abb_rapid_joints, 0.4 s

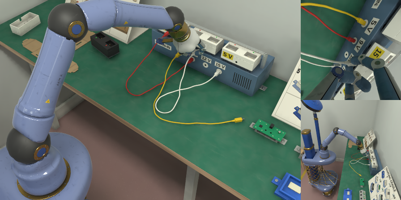R joints -1 30 -18 85 27 34 -29, 697 -102 123, 56 -1 -83, 83 -2 56, 18, tips 0 28 101, 11 2 142, -11 2 142. Torso joints 417. Base. Camera -146 -605 877, 53 45 -72, 64 -77 -1
MoveAbsJ [-1.2,30.4,-18.0,85.2,27.2,34.4,-28.8], vmax, fine, tool0;
g_MoveTo 17.7;
Set_thumb [0.0,28.2,101.5];
Set_index [11.3,1.7,141.8];
Set_middle [-10.7,1.9,142.4];
Set_torso [417.1];
Set_base [0.0,0.0,0.0];

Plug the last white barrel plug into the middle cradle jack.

MoveAbsJ [-1.8,32.8,-19.0,80.8,26.5,36.9,-26.1], vmax, fine, tool0;
g_MoveTo 14.6;
Set_thumb [0.0,28.2,101.7];
Set_index [-8.1,0.6,130.8];
Set_middle [9.4,0.7,130.7];
Set_base [0.2,0.0,0.0];
